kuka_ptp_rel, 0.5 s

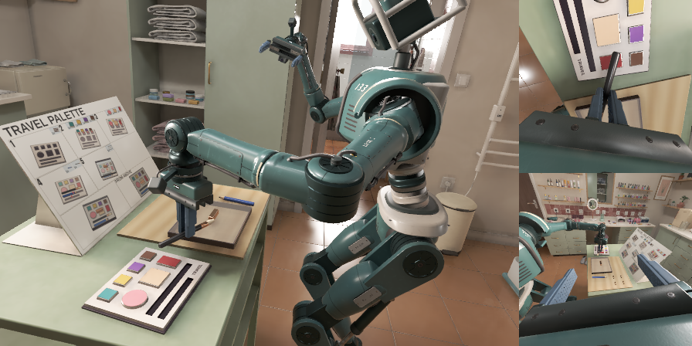R joints 51 47 1 111 -58 85 -38, 391 -196 413, 15 96 -24, 95 -8 29, 110. L joints 60 68 -59 95 -100 95 88, 450 406 72, -2 0 -100, 90 -43 -1, 11. Torso joints 344. Base. Camera 191 988 460, 18 -91 -37, -97 -22 8

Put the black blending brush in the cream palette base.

R: PTP_REL {A1 0.00, A2 -0.01, A3 -0.01, A4 -0.05, A5 -0.01, A6 0.01, A7 -0.03}
L: PTP_REL {A1 -3.60, A2 6.68, A3 1.61, A4 -11.42, A5 2.20, A6 -4.90, A7 0.89}
L: GRIP(7.9)
